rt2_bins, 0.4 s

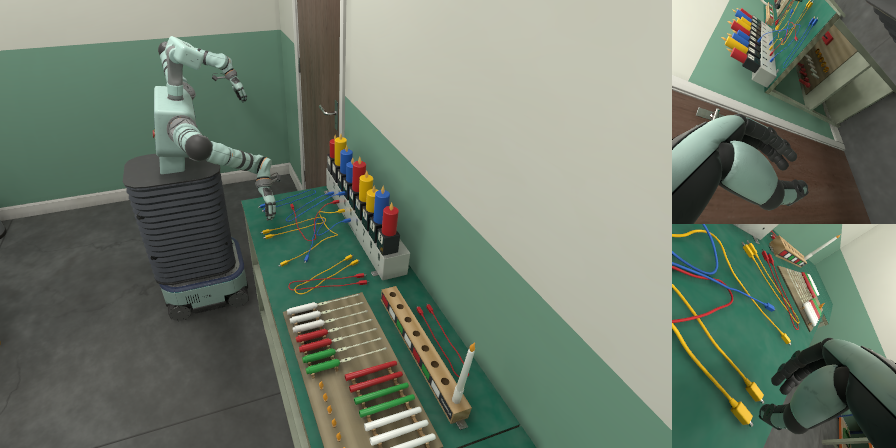R 332 -551 76, -21 -13 -97, 13 -99 11, 21, tips 13 22 105, 20 56 105, 5 56 105. L 382 325 237, 18 8 -98, -42 91 0, 21, tips 13 -23 104, 20 -56 105, 6 -56 105. Base. Camera 142 -1947 1076, 26 76 -60, 95 -32 0

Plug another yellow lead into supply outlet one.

0 128 127 127 128 128 128 188 128 128 128 128 128 128 128 128 128 128 127 128 128 128 128 190 128 128 128 128 128 128 128 128 128 129 135 128
